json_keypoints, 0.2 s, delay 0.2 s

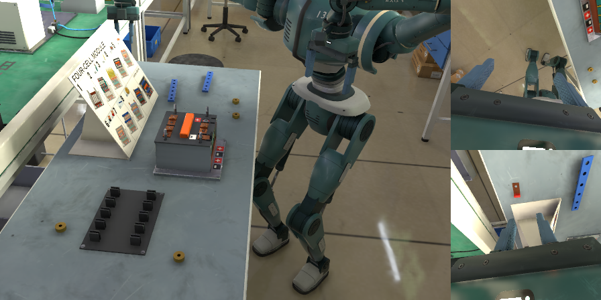R 430 -600 186, 17 21 -96, -77 63 1, 38. L 328 256 330, 0 0 -100, 0 -100 0, 110. Base. Camera 1216 875 824, -55 -61 -57, -76 65 4
{"right": {"points": [410.0, -625.3, 301.7, 452.2, -618.2, 185.9, 407.4, -581.6, 186.3]}, "left": {"points": [328.1, 256.5, 449.9, 328.4, 191.5, 330.0, 328.2, 321.5, 329.9]}, "base": [0.0, 0.0, 0.000]}

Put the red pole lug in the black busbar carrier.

{"right": {"points": [436.3, -628.3, 201.8, 480.3, -627.0, 86.5, 441.8, -583.8, 86.8]}, "left": {"points": [328.3, 256.6, 449.9, 328.5, 191.6, 330.0, 328.2, 321.6, 329.9]}}
